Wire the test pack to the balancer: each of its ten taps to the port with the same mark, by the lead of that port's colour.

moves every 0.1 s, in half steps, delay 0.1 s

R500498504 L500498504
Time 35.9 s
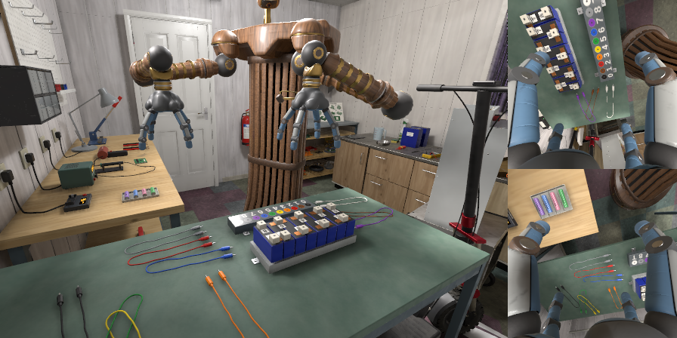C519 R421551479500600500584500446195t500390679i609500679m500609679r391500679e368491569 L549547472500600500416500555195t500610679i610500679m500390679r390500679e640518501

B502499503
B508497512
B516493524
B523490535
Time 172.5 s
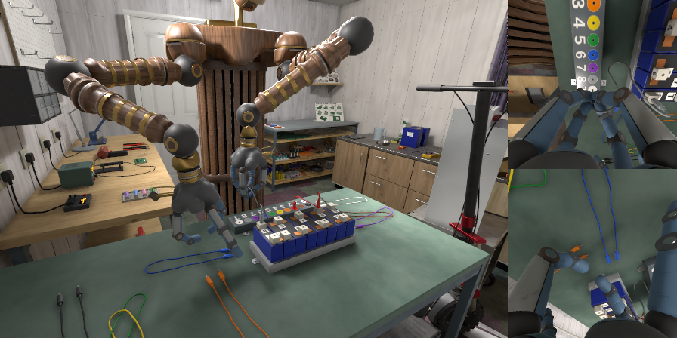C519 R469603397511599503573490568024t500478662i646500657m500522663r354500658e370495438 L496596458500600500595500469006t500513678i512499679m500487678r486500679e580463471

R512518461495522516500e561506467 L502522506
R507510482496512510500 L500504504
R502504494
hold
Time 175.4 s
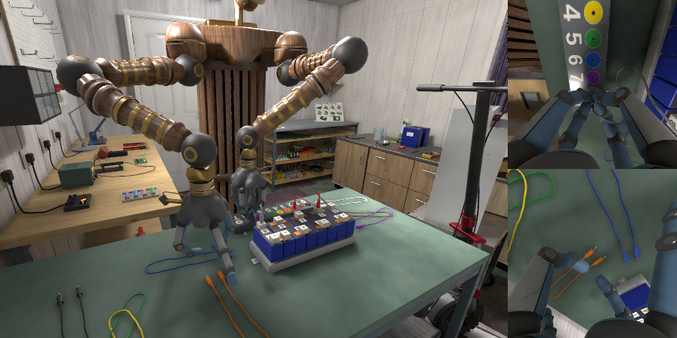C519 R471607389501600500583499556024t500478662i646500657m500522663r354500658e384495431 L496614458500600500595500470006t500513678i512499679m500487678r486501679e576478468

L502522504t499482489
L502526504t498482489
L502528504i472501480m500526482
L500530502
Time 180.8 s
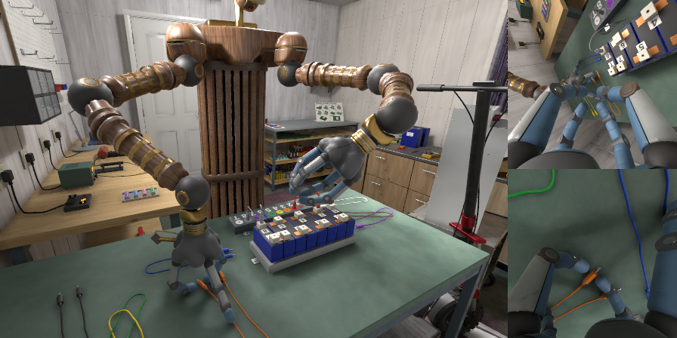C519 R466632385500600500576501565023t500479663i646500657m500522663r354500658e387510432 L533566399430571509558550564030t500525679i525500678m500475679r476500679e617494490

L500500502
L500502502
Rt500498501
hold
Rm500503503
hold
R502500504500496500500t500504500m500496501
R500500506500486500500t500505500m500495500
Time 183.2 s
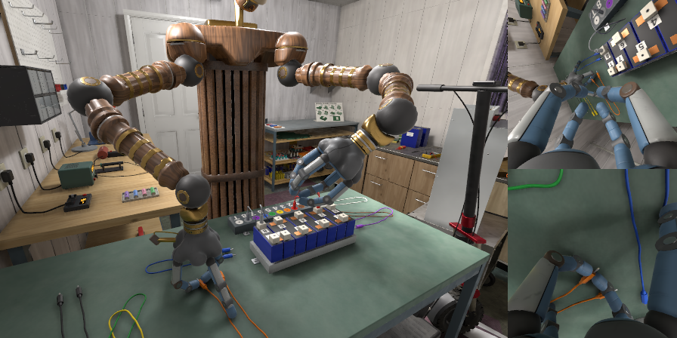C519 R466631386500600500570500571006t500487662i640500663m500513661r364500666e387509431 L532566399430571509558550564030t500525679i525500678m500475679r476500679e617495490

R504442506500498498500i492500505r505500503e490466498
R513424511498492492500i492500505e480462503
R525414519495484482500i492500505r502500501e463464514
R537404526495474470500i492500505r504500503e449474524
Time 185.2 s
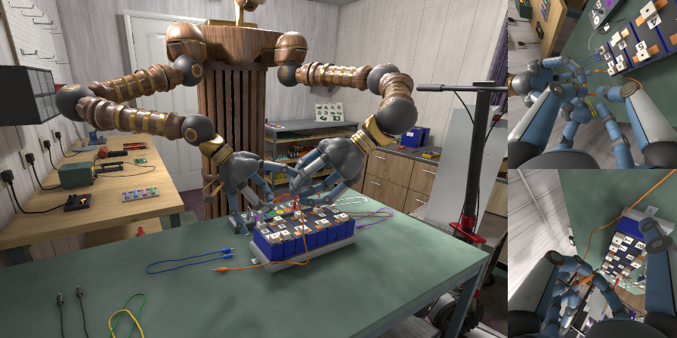C519 R517579401570571492510502599006t500487662i616500677m499513661r384500677e370515442 L533566399430571509558550564030t500525679i525500679m500475679r476500679e617495490

R544470496e541484470
R538464498e537478472
R530470501
R514484501
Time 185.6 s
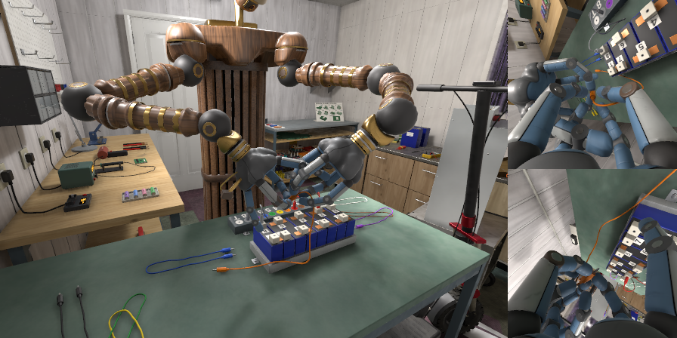C519 R527574400570571491511502599006t500487662i616500677m499513661r384500677e379512436 L533566399430571509558550564030t500525679i525500678m500475679r476500679e617495490

hold
hold
hold
hold
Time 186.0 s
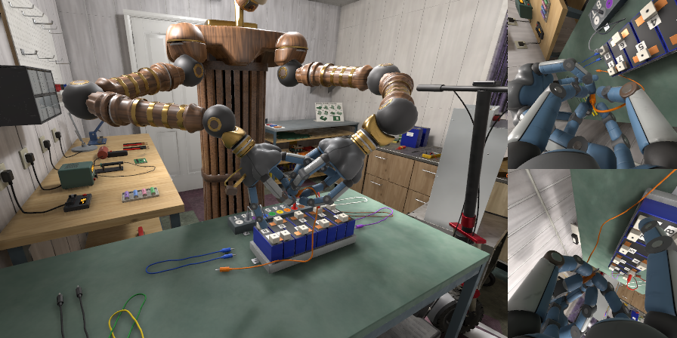C519 R529572400570571491511502599006t500487662i616500677m499513661r384500677e380511435 L533566399430571509558550564030t500525679i525500678m500475679r476500679e617495490

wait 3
Lt500496500i496500500m500504500r505500500
hold
Lt500495500i496500500m500504500
R500498502 Lt500495500i495500500m500505500r505500500
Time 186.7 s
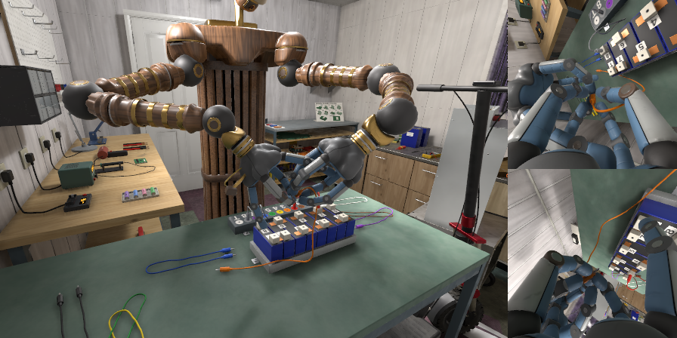C519 R529572400570571491511502599006t500487662i616500677m499513661r384500677e380511435 L533566399430571509558550564025t500522679i522500679m500478679r478500679e617495490

Lt500496500i495500500m500505500r505500500
Lt500495500m500505500r505500500
Lt500495500i495500500m500505500r506500500
Lt500495500i495500500m500505500r506500500
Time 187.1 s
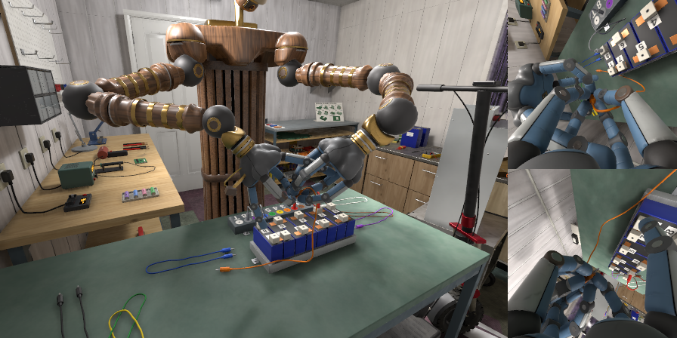C519 R529572400570571491511502599006t500487662i616500677m500513661r384500677e380511435 L533566399430571509558550564015t500517679i518500679m500482679r483500679e617495490

R500498504 Lt500499500i495500500m500506500r501500500
Lt500501500i494500500m500502500r500500499
Lt500493496i491500494m499510494r512500493
Lt500486492i483500489m499518488r521500488
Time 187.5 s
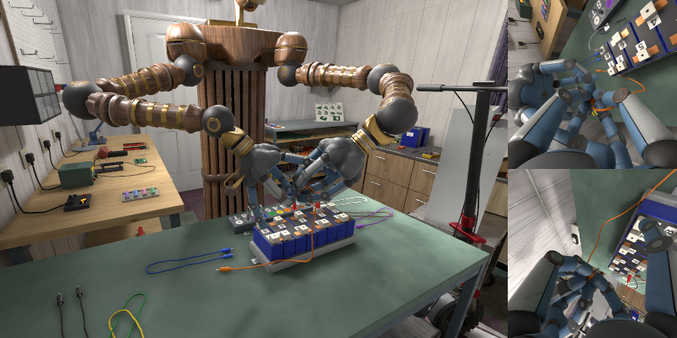C519 R529572400570571491511502599006t500487662i616500677m500513661r384500677e380511435 L533566399430571509558550564010t500515680i514500680m500485680r484500680e617495490

Lt500484491i481500487m500520487r524500486
Lr522500487
Lt500486492m499519488
Li481501488
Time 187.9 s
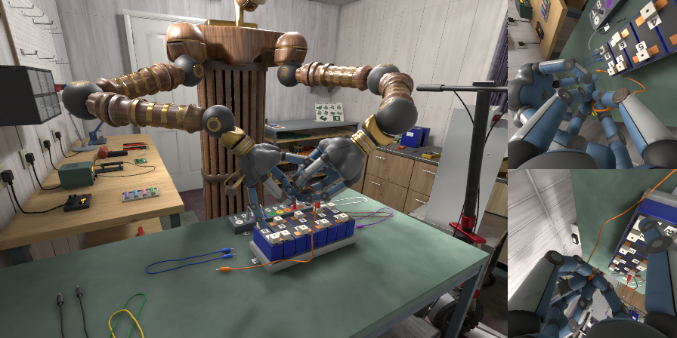C519 R529572400570571491511502599006t500487662i616500677m499513661r384500677e380511435 L533566399430571509558550564007t500513679i513500679m501486679r486500679e617495490

hold
Rt500505497m500492495
Rt500501500m500499500
Rt500499500m500501500
Rt500498499m500501499
Rt500498499m500502499
Rt500497499m500502499
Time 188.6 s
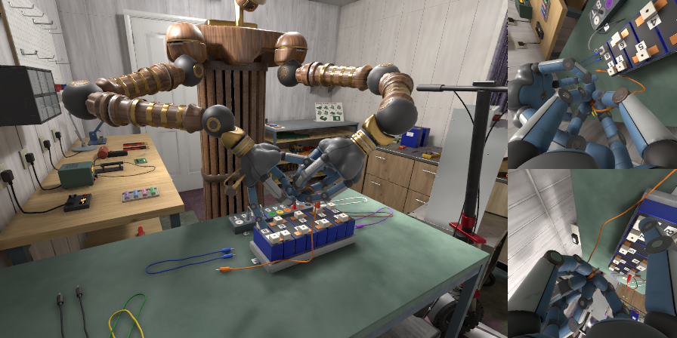C519 R529572400570571491511502599010t500485662i616500677m499514662r384500677e380511435 L533566399430571509558550564007t500513679i513500679m501487679r486500679e617495490

Rt500494500i511500494m500507500r489500494
Rt500494501i517500491m500507501r481500489
Rt500496501i517500490r480500488
Ri516500489r481500487
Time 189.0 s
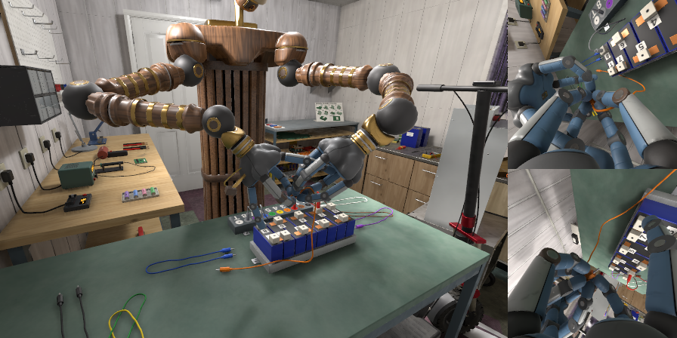C519 R529572400570571491511502599020t500480662i624500673m499519661r375500672e380511435 L533566399430571509558550564007t500513679i513500679m501487679r486500679e617495490

R498500502i514500489r482500487 Lt500485491i480501487m498520487r523501486
R494504504i512500491r482500486 Lt500483490i477501485m498523485r525501484
R488508505i508500494r482500485 Lt500482489i475501483m498525483r528501482
R486510505m501500501r482500484 Lt500481488i474501482m499526482r529501481
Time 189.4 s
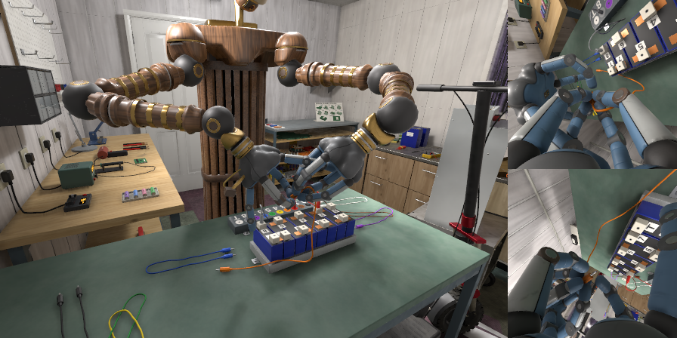C519 R528574400569572491511502599024t500478662i642500661m499522662r365500667e379512435 L533566399430571509559550564007t500513679i513500678m500487679r486500679e617494490

R478516505r484500485
R466528508r487500488
R448522510r491500491 Lt500483489i477501484m498524484r526501483
R435494513r502500503e449494532 Lt500486492i482501489m498518489r521502488
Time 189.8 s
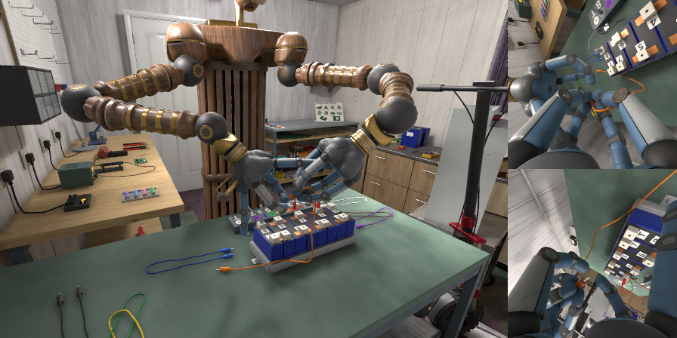C519 R523578400570571491511502599024t500478663i646500658m500522663r349500652e375515439 L533566399430571509559550564006t500513678i513500678m500487678r487500679e617494490

R423460514r507500507e440468535
R421438514r508500509
R426446509508506506500 Lr522501487
R436482505521518517500
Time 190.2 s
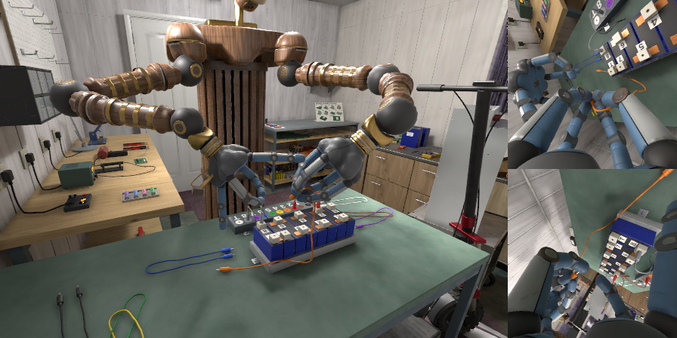C519 R506572402570571490511503599024t500478663i646500658m500522663r352500655e360510448 L532566399430571509558550564007t500513679i513500678m500487679r486501680e617495490

R448520496531530527500e511444479
R461552490536540532500e540450458
R467570486536546536500e558458447
R467576486532548539500
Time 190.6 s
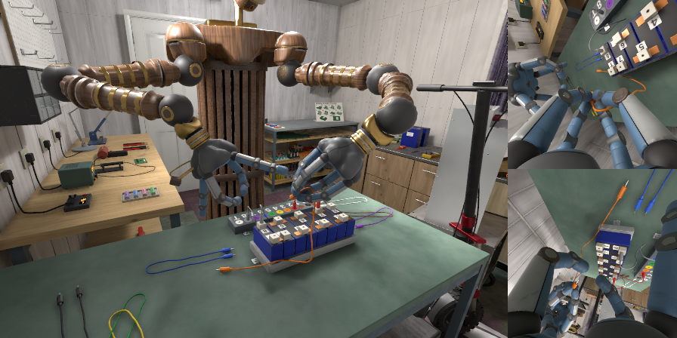C519 R494575401555583493533486593024t500478663i646500658m500522663r355500658e360499446 L533566399430571509558550564007t500513679i513500678m500487679r486500680e617495490

R467576488528550541500
R467576488522552541500
R469572487518550539500e582494450
R471566489514546537500e578500456
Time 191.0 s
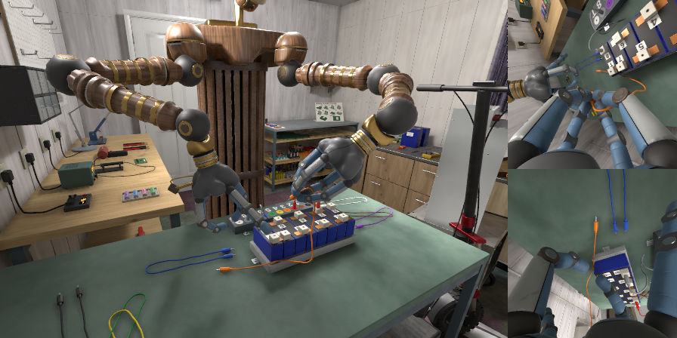C519 R485593397526597497570484569024t500478663i646500658m500522663r355500658e373494436 L533566399430571509558550564007t500513679i513500678m500487679r486500680e617495490

R478554491507538532500e570510465
R486538495503526522500e553512476 Lt499486492i482502489m499518489
R492522498501516514500e535506484
R496508502
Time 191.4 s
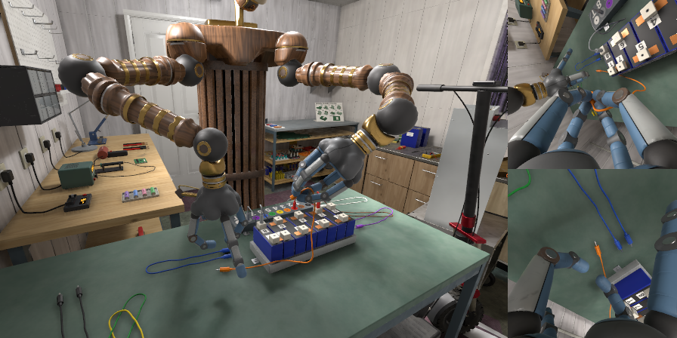C519 R479606395503600500589497545024t500478663i646500658m500522663r355500658e386495430 L533566399430571509558550564007t500513679i513500678m500487679r486500680e617494490

hold
R500498504 Lt499486491
Lt499485491
R492494504500502500500 Lt499485491
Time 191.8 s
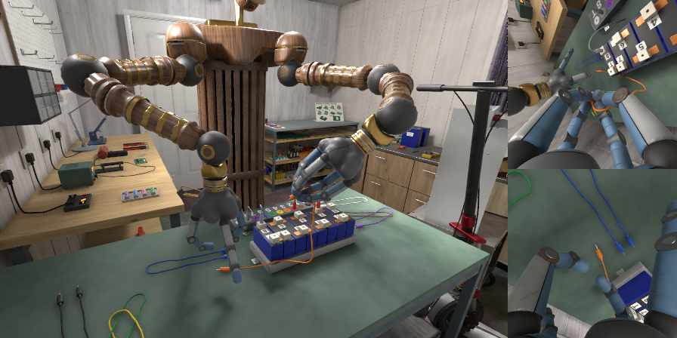C519 R478607395500600500591500542024t500478663i646500658m500522663r355500658e388495429 L533566399430571509558550564007t500513679i513500678m500487679r486501680e617494490

R474484507500508500500 Lt499486491i482503489
R448472510500514500500 Lt499486491
R423460516500520500500e437472531 Lt499486491
R405452518502526500500e428462539 Lt499485492
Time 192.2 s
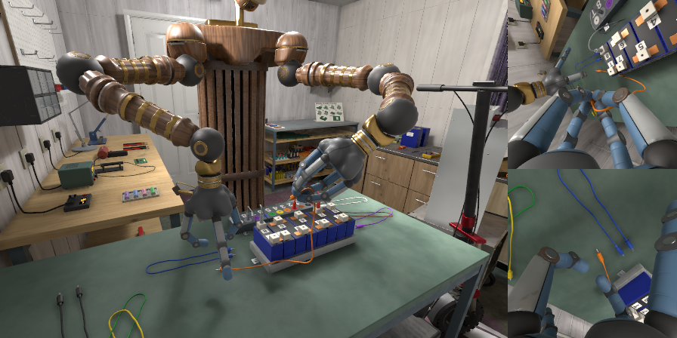C519 R472604395500600500593500537024t500478663i646500658m500522663r355500658e382493431 L533566399430570509558550564007t500513678i513500678m500487679r486501680e617495490

R397448519502530500500e422464550 Lt499485492
R393446519500530500500e421464558 Lt499485491r522501486
R391444521500530500500e423458564 Lt499485491
R393446521502530502500e433458563 Lt499485491
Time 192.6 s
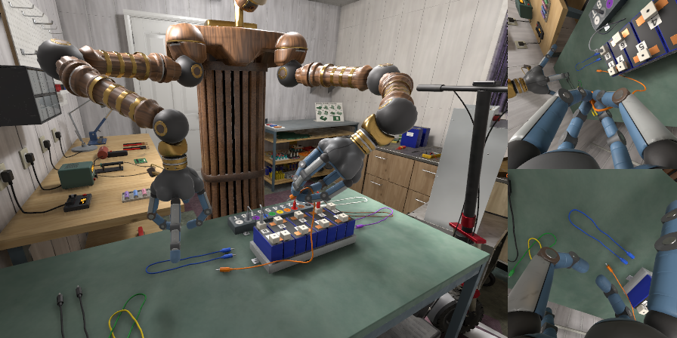C519 R450593398501600499599500516024t500478663i646500658m500522663r355500658e362483443 L532566399430571509558550564007t500513679i513500678m500487679r486501680e617495490

R393444519502530502500e437462567 Lt498485491
R393446519502530500500e439462573 Lt498485491
R393446519502530500500e445460575 Lt498485491i483502489
R399448519500528502500e455464570 Lt498485491
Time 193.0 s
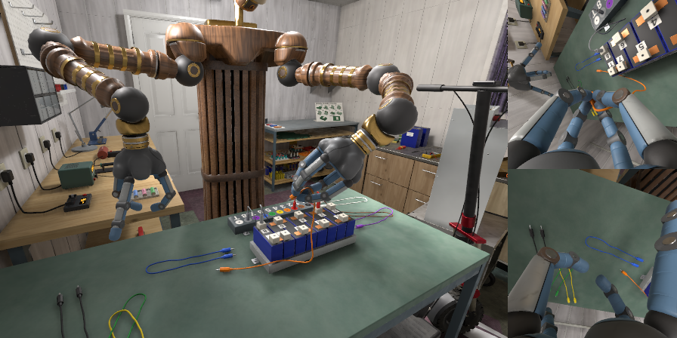C519 R425581402501600500600499492024t500478663i646500658m500522663r355500658e346473460 L533566399430571509558550564007t500513679i513500678m500487679r486500679e617495490

R411452518500524502500e465470562 Lt498485491
R429462515502520502500e474480547 Lt498485491
R448474510502514502500e485484531 Lt498485491
R472484505500508500500 Lt498485491r522501486
